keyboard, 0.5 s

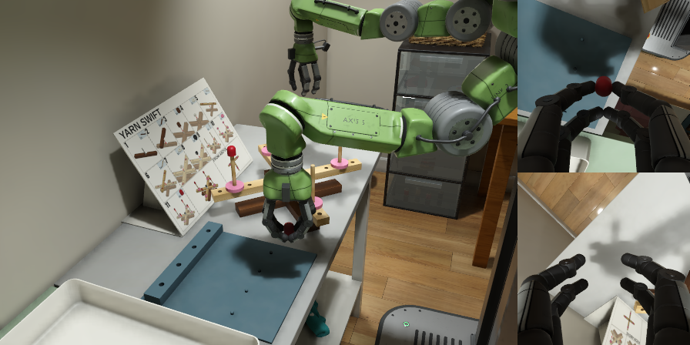R 119 513 1438, 0 100 0, 42 0 -91, 45, tips 19 -30 147, 18 30 147, -18 30 146, -18 -30 146. L 31 575 762, 0 100 0, 99 0 -11, 17, tips 19 16 147, 18 -17 147, -18 -7 143, -18 7 144. Base. Camera 703, -3 49 87, 100 5 0

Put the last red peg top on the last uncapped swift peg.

L> a12 r85 w61 e21 x15
